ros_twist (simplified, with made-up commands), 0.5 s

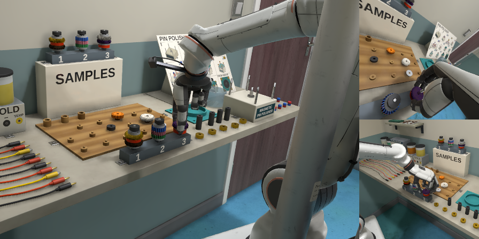R 502 27 61, 0 0 -100, 88 -47 0, 38, tips 21 36 176, 34 95 178, 9 97 177, -14 61 79, -31 60 72. Base. Camera -360 558 463, 80 -49 -36, -49 -87 10

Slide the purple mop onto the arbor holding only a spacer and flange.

twist: {linear: {x: 0.001, y: 0.000, z: 0.017}, angular: {x: 0.00, y: 0.00, z: 0.00}}
gripper: {position: 0.044}
thumb: {thumb_x: -0.004, thumb_y: -0.045, thumb_z: 0.009}
index: {index_x: 0.003, index_y: 0.028, index_z: 0.005}
middle: {middle_x: 0.000, middle_y: 0.023, middle_z: 0.006}
ring: {ring_x: 0.000, ring_y: 0.000, ring_z: 0.000}
little: {little_x: 0.000, little_y: 0.000, little_z: 0.000}
cmd_vel: {linear: {x: 0.000, y: 0.000}, angular: {z: 0.000}}
